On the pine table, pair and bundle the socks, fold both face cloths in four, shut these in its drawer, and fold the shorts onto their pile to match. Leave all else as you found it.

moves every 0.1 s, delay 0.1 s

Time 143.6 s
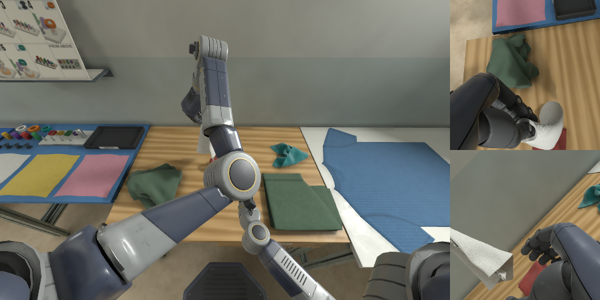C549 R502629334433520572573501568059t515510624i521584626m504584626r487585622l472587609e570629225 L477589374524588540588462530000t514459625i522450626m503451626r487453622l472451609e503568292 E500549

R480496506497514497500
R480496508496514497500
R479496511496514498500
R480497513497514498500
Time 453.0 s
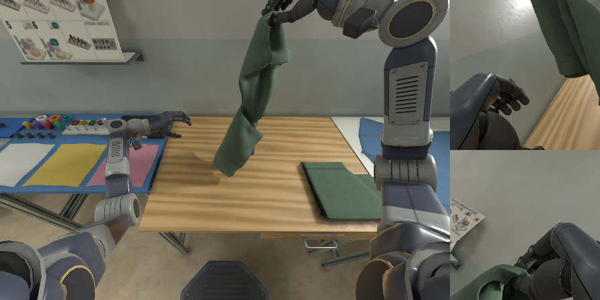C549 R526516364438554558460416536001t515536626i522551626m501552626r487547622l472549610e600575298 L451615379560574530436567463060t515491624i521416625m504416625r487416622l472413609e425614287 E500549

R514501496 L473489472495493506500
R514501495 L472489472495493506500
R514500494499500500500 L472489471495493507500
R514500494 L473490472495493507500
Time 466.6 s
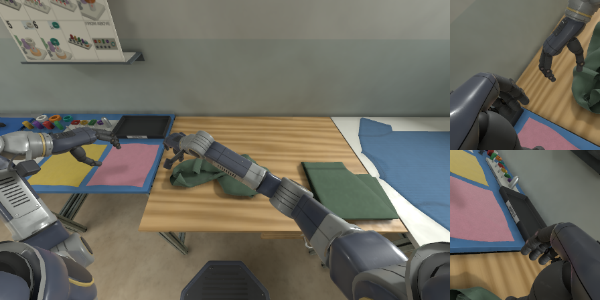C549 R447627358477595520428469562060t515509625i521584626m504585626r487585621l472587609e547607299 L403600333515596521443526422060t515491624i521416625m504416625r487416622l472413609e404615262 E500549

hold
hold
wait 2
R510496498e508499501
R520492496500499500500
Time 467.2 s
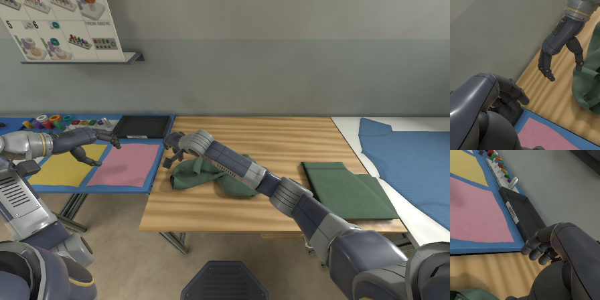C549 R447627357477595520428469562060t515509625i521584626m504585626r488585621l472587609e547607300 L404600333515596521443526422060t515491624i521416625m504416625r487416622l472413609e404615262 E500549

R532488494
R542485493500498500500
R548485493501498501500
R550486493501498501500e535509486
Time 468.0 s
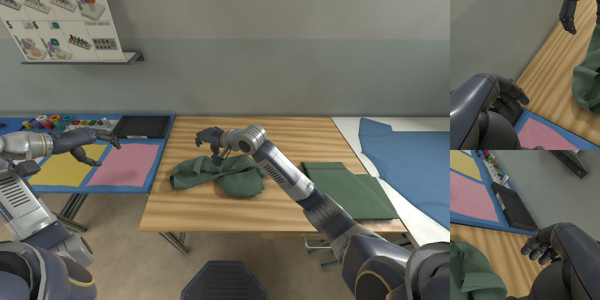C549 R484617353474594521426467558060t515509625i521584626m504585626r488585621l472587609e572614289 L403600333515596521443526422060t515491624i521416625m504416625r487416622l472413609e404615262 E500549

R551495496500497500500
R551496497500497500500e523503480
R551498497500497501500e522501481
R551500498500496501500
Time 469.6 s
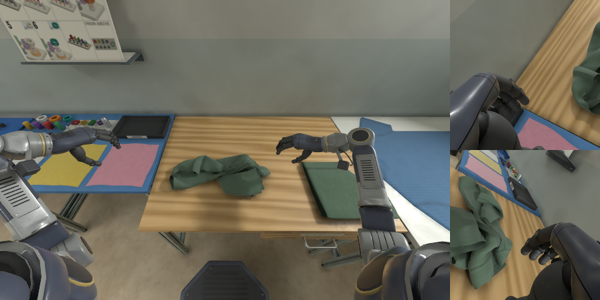C549 R564627354466593515414463536060t515509625i521584626m504585626r488585621l472587609e597613268 L403599333515597521443526422060t515491624i521416625m504416625r487416622l472413609e403615262 E500549

R500499499500500500500
hold
R500501499
R501507499501499501500
R501515499501497503500
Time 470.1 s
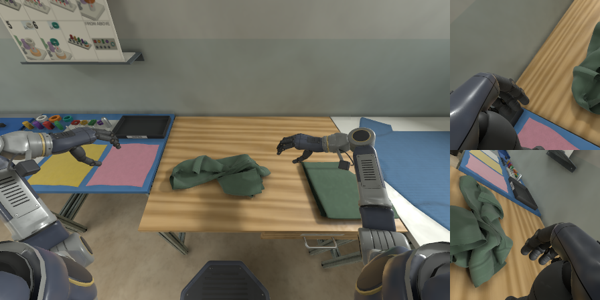C549 R564627354465593515414462535060t515509625i521584626m504585626r488585621l472587609e597614268 L403600333515596521443526422060t515491624i521416625m504416625r487416622l472413609e403615263 E500549

R501524498502495506500
R502531498503493508500
R503532498503493509500
R502529498503493509500 L500499499
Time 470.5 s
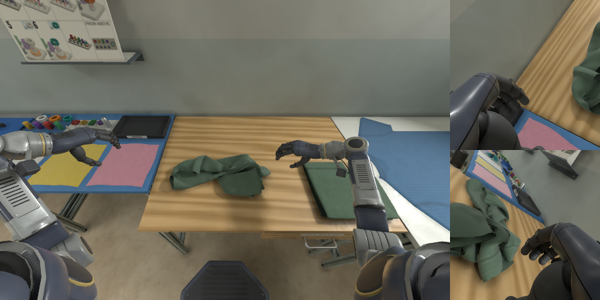C549 R564637353457589515416454528060t515509625i521584626m504585626r488585621l472587609e595615269 L403600333515596521443526422060t515491624i521416625m504416625r487416622l472413609e403615263 E500549

R499525499502495507500
R495520499502497505500
R491516499502498504500e497499505
R490513499501499504500
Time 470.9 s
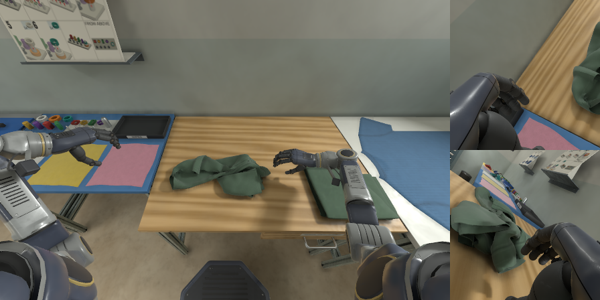C549 R563648353446583514420444520060t515509625i521584626m504585626r488585621l472587609e592615272 L403599333515597521443526422060t515491624i521416625m504416625r487416622l472413609e403615262 E500549

R492508499500499503500
R494504499
R496501500
R499500499501500500500
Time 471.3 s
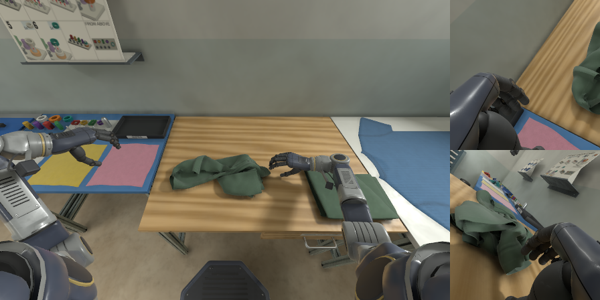C549 R559653353442580513422440518060t515509625i521584626m504585626r488585621l472587609e590615273 L403600333515597521443526422060t515491624i521416625m504416625r487416622l472413609e403615262 E500549

hold
hold
R498500499500499501500
R496500500500498501500
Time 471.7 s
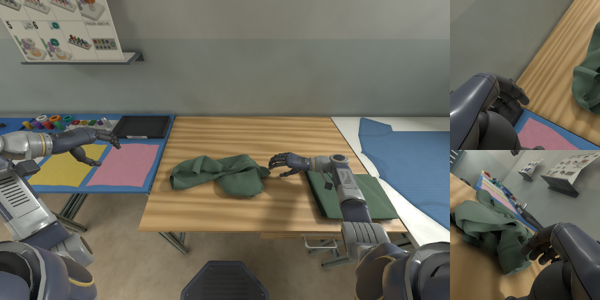C549 R559653353442580514422440517060t515509625i521584626m504585626r488585621l472587609e590616273 L403600333515596521443526422060t515491624i521416625m504416625r487416622l472413609e403615262 E500549

R493500500500497500500
R490501499500496501500
R489501499500496501500
R489501500500497501500
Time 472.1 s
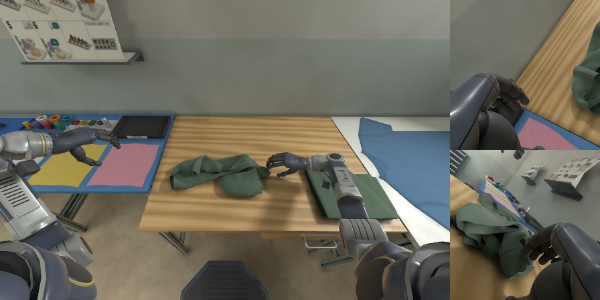C549 R555653353440579511422439513059t515510625i521584626m504585626r488585621l472587609e589615276 L403600333515596521443526422060t515491624i521416625m504416625r487416622l472413609e403615263 E500549

R488501500500498500500
R488501500500498500500t500498500
R488501500
R489501500500498501500
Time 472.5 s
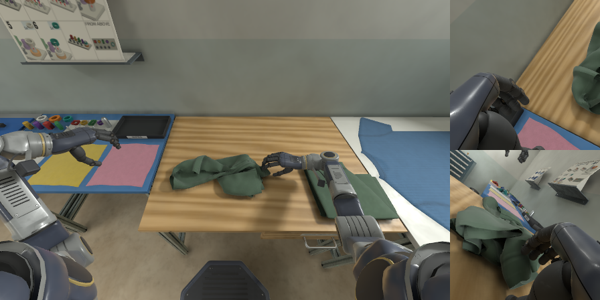C549 R551653354439579509422439511058t515511625i521584626m504585626r488585621l472587609e588615278 L403600333515596521443526422060t515491624i521416625m504416625r487416622l472413609e403615263 E500549

R492501499t499497500
R494501499
Rt499496500
Rt500496499
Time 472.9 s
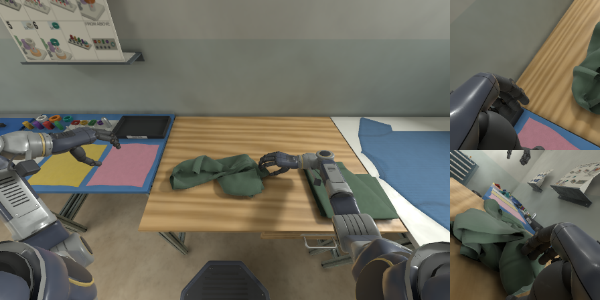C549 R548653354439579507422439510059t515511625i521584626m504585626r488585621l472587609e587615278 L403600333515596521443526422060t515491624i521416625m504416625r487416622l472413609e403615263 E500549

hold
hold
R499501499500500500500t500503501i500497500m500496500r500496500l500496500
R500501499500500499500t500506501i500496500m500495500r500495500l500495500
R500502499i500495500m500495500r500495500l500495500
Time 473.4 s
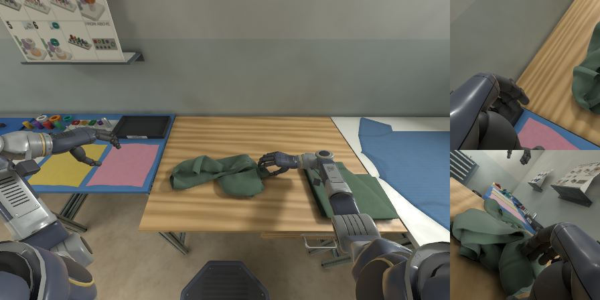C549 R547654354440579507421439509054t515512624i521582626m504582626r488581621l472583609e587615278 L403600333515596521443526422060t515491624i521416625m504416625r487416622l472413609e403615263 E500549

R500501499500500499500t500504500i500495500m500494500r500495500l500495500
R500500499500500498500t500503500i500495500m500494500r500495500l500495500
R500501499500500498500t500504500i500495500m500494500r500495500l500495500
R500501499500500498500t500504500i500494500m500494500r500495500l500495500
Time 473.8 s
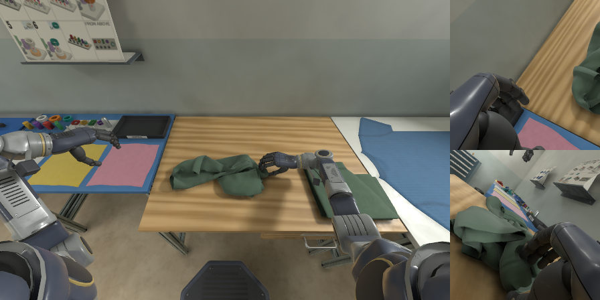C549 R547654354441581507420441510045t515516625i521577626m504576626r488576622l472578609e587615278 L403600333515596521443526422060t515491624i521416625m504416625r487416622l472413609e403615262 E500549

R500500499500500498500t500504500i500494500m500494500r500495500l500495500
R500500499500500498500t500505500i500494500m500494500r500495500l500495500
R500501499500500498500t500505500i500494500m500494500r500495500l500495500
R500501499500500498500t500505500i500494500m500494500r500495500l500495500
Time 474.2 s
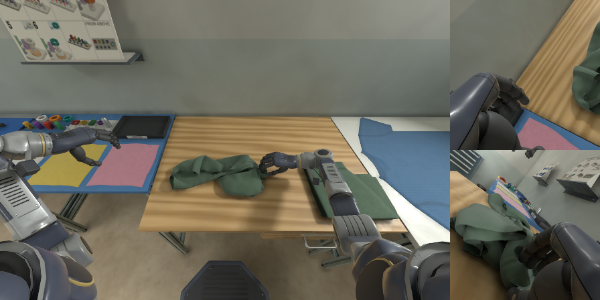C549 R547655354444583507418444510032t515521625i521570626m504568626r488570622l472571609e587615278 L403600333515596521443526422060t515491624i521416625m504416625r487416622l472413609e403615262 E500549

R500501499500500498500t500505500i500493500m500494500r500495500l500495500
R500500499500500498500t500506500i500493500m500494500r500495500l500495500
R500500499500500498500t500506499i500493499m500494499r500495500l500495500
R501501499500500498500t500506499i500493499m500494499r500495500l500495500
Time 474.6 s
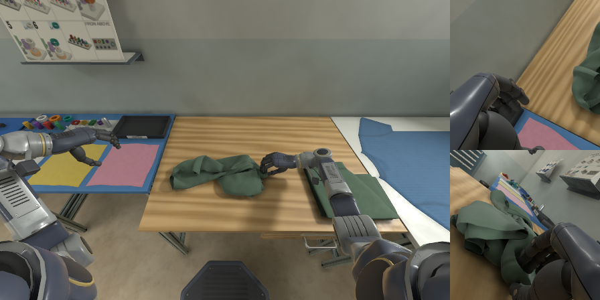C549 R547655354447584507416446510019t515527625i521562626m504561626r488564622l472565609e587615277 L403600333515596521443526422060t515491624i521416625m504416625r487416622l472413609e403615262 E500549

R501501499500500498500t500505500i500493500m500494500r500495500l501495500
R500500499500500498500i500495500m500495500r500495500l501495500
R500500499499500498500t500504500i500494500m500495500r500495500l500495500
R500501499499500498500t500505500i500493499m500494500r500495500l500495500
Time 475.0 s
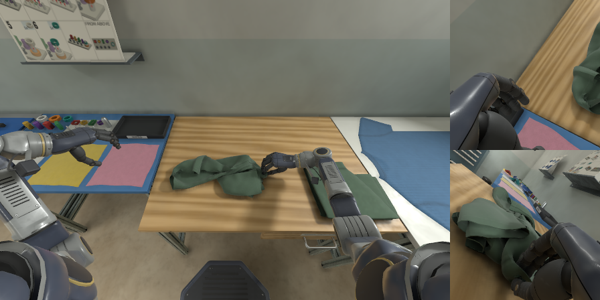C549 R547656354449586506415449510007t515532625i521555626m504554626r488557622l473559609e587615277 L403600333515596521443526422060t515491624i521416625m504416625r487416622l472413609e403615262 E500549

R500501499500500498500t500506500i500493499m500495500r500495500l500495500
R500501499500500498500t500506499i500493498m500494499r500495500l500495500
R500501499500500498500t500508499r500495500l500495500
R500500499500500498500t501511497i499493498m500496498r500495500l500496500
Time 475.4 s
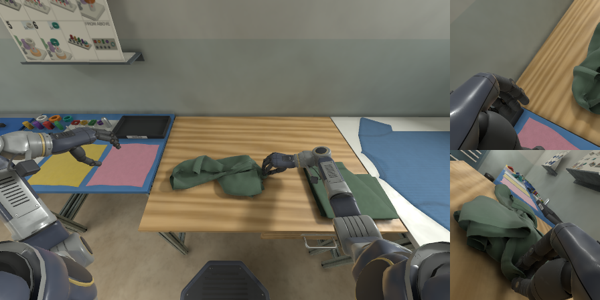C549 R547657354452588506413452510002t515534625i521552626m504550626r488551622l472552609e587615277 L403600333515596521443526422060t515491624i521416625m504416625r487416622l472413609e403615262 E500549

R501500499t502525491i498486495m501493496
Rt504537483i497479491m501489494
Rt505539480i498478489m501488493
hold
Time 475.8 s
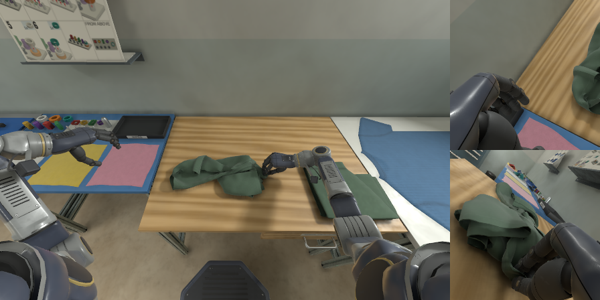C549 R548657354453588506412453510000t515535625i521550626m503550627r488547622l472549609e587615277 L403600333515596521443526422060t515491624i521416625m504416625r487416622l472413609e403615262 E500549

R500500499t505539481m502487493
hold
hold
hold
R499500499
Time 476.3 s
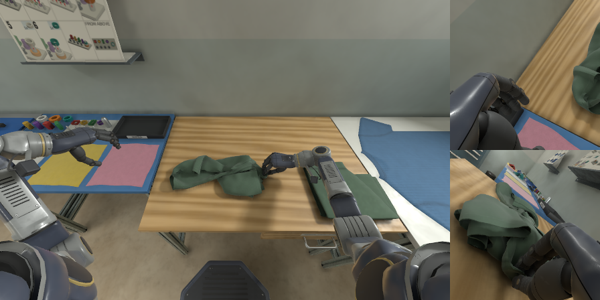C549 R548657354453588506412453510000t515536625i521552626m504551627r488547622l472549609e587615277 L403600333515596521443526422060t515491624i521416625m504416625r487416622l472413609e403615262 E500549

hold
hold
hold
R501496499500501500500
R501491498
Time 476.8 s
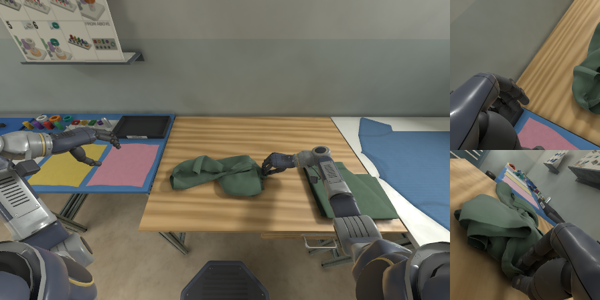C549 R547657354453588506412453510000t515536625i521552626m504551627r488547622l472549609e587615277 L403600333515596521443526422060t515491624i521416625m504416625r487416622l472413609e403615262 E500549

R501485498500502501500e505499495
R502479499501503501500
R503475499501504501500
R502475499500504501500
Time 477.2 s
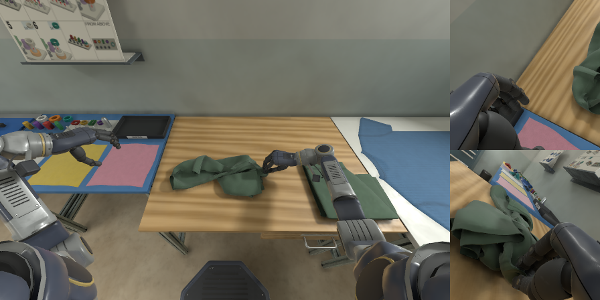C549 R548650354453588508413452514000t515536625i521552626m504551627r488547622l472549609e589616273 L403600333515597521443526422060t515491624i521416625m504416625r487416622l472413609e403615262 E500549

R502476499500503502500
R502477499500503502500
R502482499500503501500
R501488499
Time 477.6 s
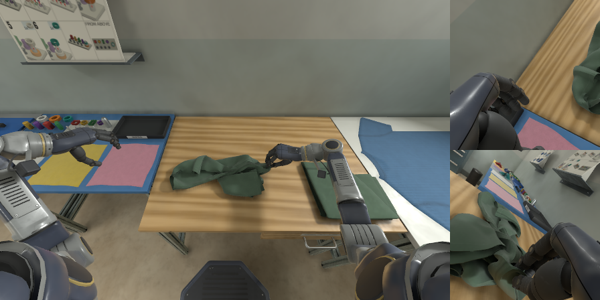C549 R549640354452587510415450518000t515536625i521552626m504551627r488547622l472549609e590617272 L403600333515596521443526422060t515491624i521416625m504416625r487416622l472413609e403615262 E500549

R501494499
hold
hold
hold
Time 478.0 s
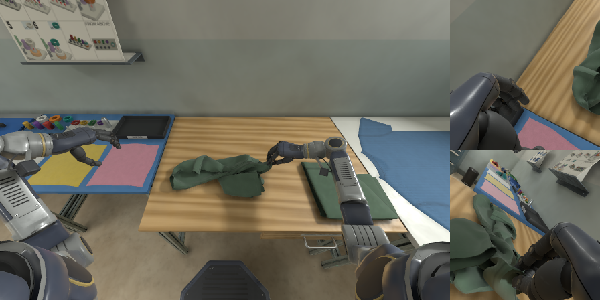C549 R549637354452587511415450519000t515536625i521552626m504551627r488547622l472549609e590616272 L403600333515597521443526422060t515491624i521416625m504416625r487416622l472413609e403615262 E500549

R497492501500501501500
R494484503500502501500
R490473505501503502500t505538481e503496504
R486464507501503503500e504495506
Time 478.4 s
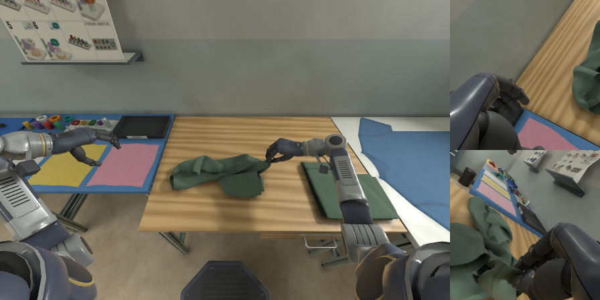C549 R546631356450586513417449521000t515536625i521552626m504551627r488547622l472549609e591616272 L403600333515597521443526422060t515491624i521416625m504416625r487416622l472413609e403615262 E500549

R485460507501503503500e503494509
R485458507501504503500e502493510
R486456506501505503500e502491510
R486456506501504503500e502490511
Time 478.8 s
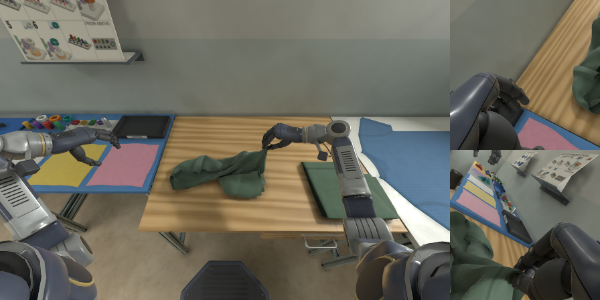C549 R540614359448584516420445525000t515536625i521552626m504551627r488547622l472549609e592613276 L403600333515597521443526422060t515491624i521416625m504416625r487416622l472413609e403615262 E500549

R487456505501504503500e503490513
R488456504501504503500e504489512
R489456503502504504500e503489511
R490456502503504505500e502489511
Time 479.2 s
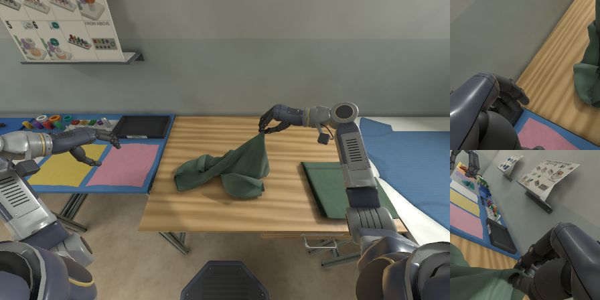C549 R534595361446581521424442529000t515536625i521552626m504551627r488547622l472549609e593609281 L403600333515597521443526422060t515491624i521416625m504416625r487416622l472413609e403615262 E500549

R491456501502505505500e503488511
R491455501502505505500e503487512
R491455501503504505500e502486513
R492455501503504505500e502484513
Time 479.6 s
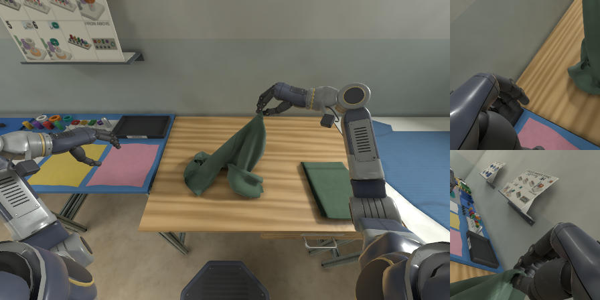C549 R529572363441576528431435532000t515536625i521552626m504551627r488547622l472549609e595601288 L403599333515596521443526422060t515491624i521416625m504416625r487416622l472413609e403615262 E500549

R493454500502504505500e502482513
R493454500502505505500e502481513
R494456500503505505500e502481512
R495459499503504505500e501482511
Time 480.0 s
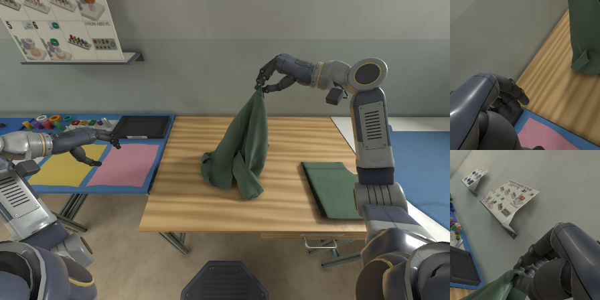C549 R526555364438571534437430534000t515536625i521552626m504551627r488547622l472549609e596595292 L403600333515597521443526422060t515491624i521416625m504416625r487416622l472413609e403615262 E500549

R497468498502503504500e501485509
R498478498
R500489499501501501500
R501496499
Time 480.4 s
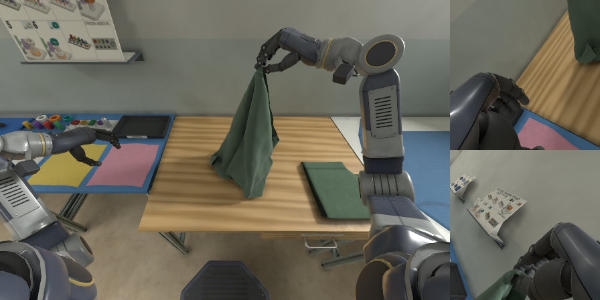C549 R524542364437567538442426534000t514536625i521552626m504551627r488547622l472549609e597587296 L403599333515596521443526422060t515491624i521416625m504416625r487416622l472413609e403615262 E500549

R501499498500500501500
hold
hold
hold
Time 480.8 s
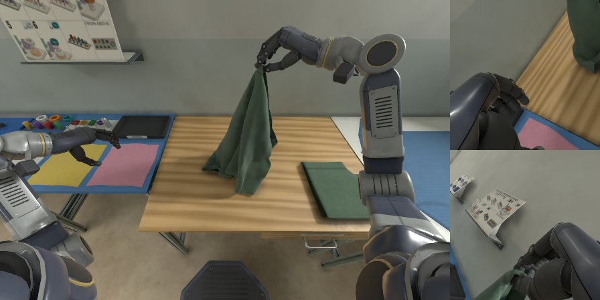C549 R524542364436567538442426534000t514536625i521552626m504551627r488547622l472549609e596588296 L403599333515597521443526422060t515491624i521416625m504416625r487416622l472413609e403615262 E500549

hold
R500498499 L500498499
R500495499e499495500 L500495499e500495501
R501489498e500489500 L501490499e501489500
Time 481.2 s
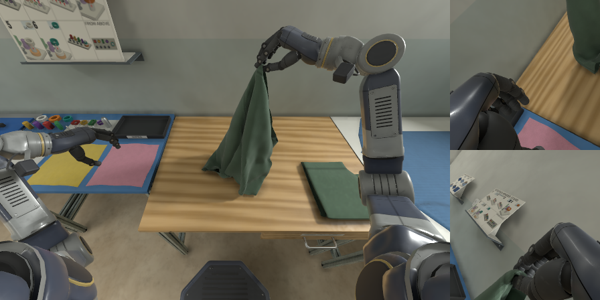C549 R524542364436567538442426534000t514536625i521552626m504551627r488547622l472549609e596588296 L403599333515597521443526422060t515491624i521416625m504416625r487416622l472413609e403615262 E500549

R501484498e500484500 L501485498e501484500
R501479498e499480501 L500480498e500480501
R501475498e499477502 L500475499e498477502
R500473498e500475503 L501473499e497476503
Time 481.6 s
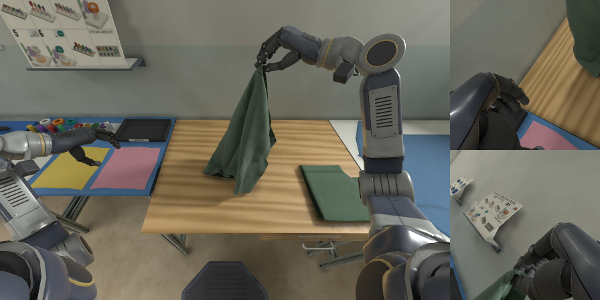C549 R524542364436567538442426534000t514536625i521552626m504551627r488547622l472549609e596589296 L403599333515596521443526422060t515491624i521416625m504416625r487416622l472413609e403616262 E500549

R500476499e500477502 L501476499e498478502
R501479499e499479501 L500479499e500480501
R501479498e499480501 L500480498e500480501
R501480498e499481500 L501481498e501481500
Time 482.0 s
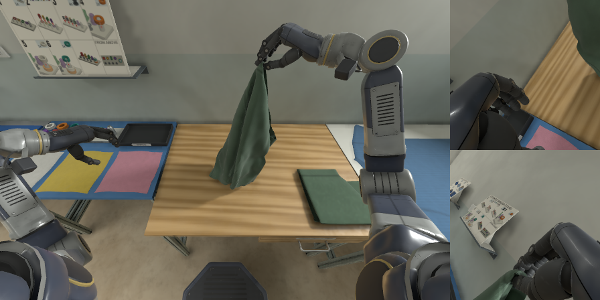C549 R524541364436567538442426534000t514536625i521552626m504551627r488547622l472549609e597588296 L403598333515596521443526422060t515491624i521416625m504416625r487416622l472413609e402615263 E500549

R500479498e499480500 L501480498e500480500
R500478498e499479501 L500479499e500479501
R500478498e500479501 L500479499e500479501
R501478498e500479501 L500479499e500479501
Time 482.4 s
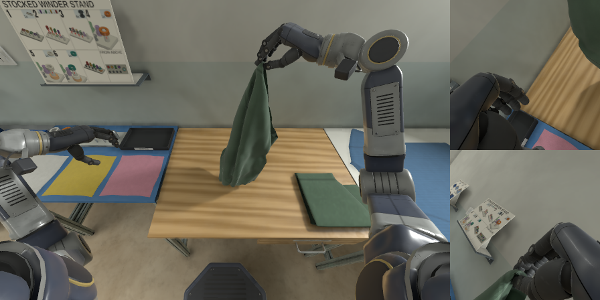C549 R524541364436567538442426534000t514536625i521552626m504551627r488547622l472549609e596586296 L403598333515597521443526422060t515491624i521416625m504416625r487416622l472413609e403614263 E500549

R501479498e499479501 L501479499e500479501
R501479499e499480500 L501479498e500479501
R501479498e499479501 L501479498e500479501
R501478498e500479501 L500479499e500479501
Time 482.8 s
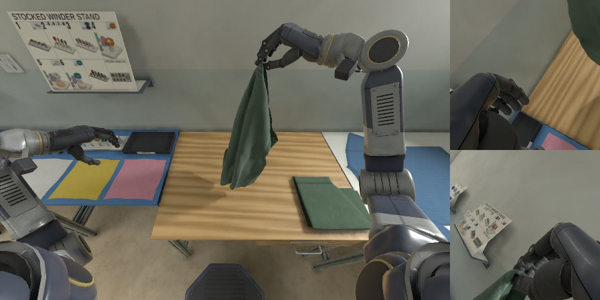C549 R524541364436567538442426534000t514536625i521552626m504551627r488547622l472549609e596588296 L403598333515597521443526422060t515491624i521416625m504416625r487416622l472413609e403616263 E500549

R500479498e500480500 L500480499e500480501
R500481498e499481500 L500481498e500480500
R501481498e499481500 L501481498e500480500
R501482498e499482500 L501482499e501481500
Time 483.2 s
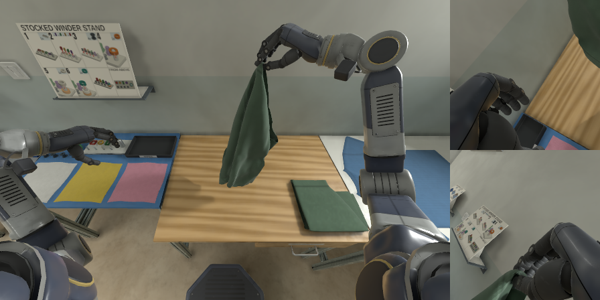C549 R524541364436567538442426534000t514536625i521552626m504551627r488547622l472549609e597587296 L403598333515597521443526422060t515491624i521416625m504416625r487416622l472413609e403615263 E500549

R501486499e499485499 L501487499e503484499
R501492499 L501493498e502491499
hold
L500499499
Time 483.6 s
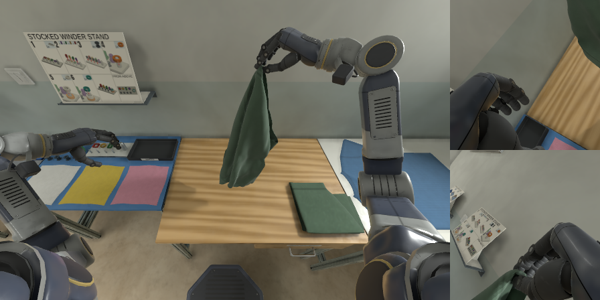C549 R524543364436567538442426534000t514536625i521552626m504551627r488547622l472549609e596588296 L403600333515597521443526422060t515491624i521416625m504416625r487416622l472413609e404616262 E500549

hold
hold
hold
hold
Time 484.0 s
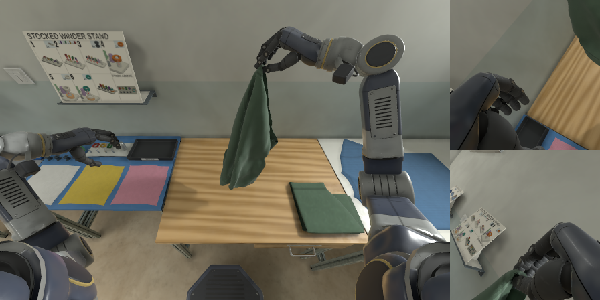C549 R524542364436567538442426534000t514536625i521552626m504551627r488547622l472549609e596588296 L403600333515597521443526422060t515491624i521416625m504416625r487416622l472413609e404615262 E500549

hold
hold
hold
hold
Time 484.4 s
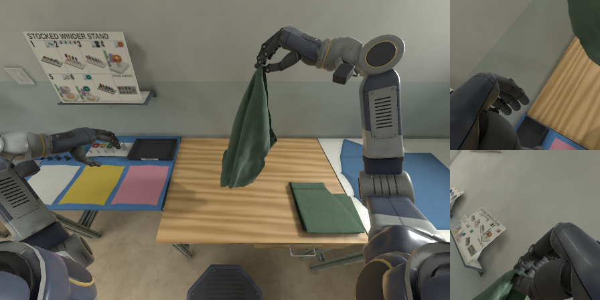C549 R524542364436567538442426534000t514536625i521552626m504551627r488547622l472549609e596588296 L403600333515596521443526422060t515491624i521416625m504416625r487416622l472413609e403615262 E500549

hold
hold
hold
hold
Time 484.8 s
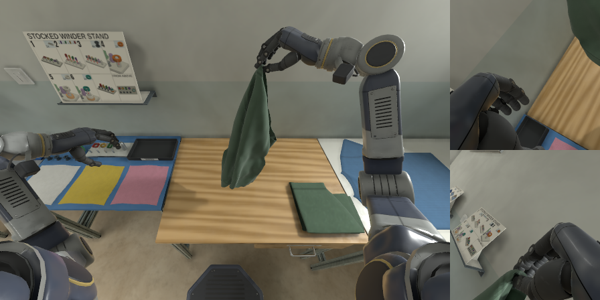C549 R524542364436567538442426534000t514536625i521552626m504551627r488547622l472549609e596588296 L403600333515597521443526422060t515491624i521416625m504416625r487416622l472413609e403615262 E500549

hold
hold
hold
hold
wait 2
